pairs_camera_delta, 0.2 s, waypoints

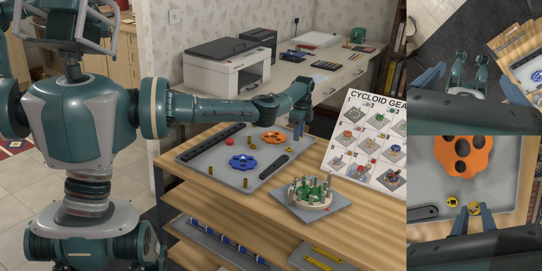R 366 2 1528, 2 88 47, 60 -38 71, 24. L -370 -273 1382, 1 88 47, 100 0 -2, 110. Base. Camera 780, -1 -88 -47

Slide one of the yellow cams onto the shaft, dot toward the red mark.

R: position x=-4 y=+9 z=-55 rotation rx=+0.2 ry=+19.8 rz=+10.6 grip=-24 | L: position x=+0 y=+0 z=-1 | base forward=+0 left=+0 turn_left=+0.0
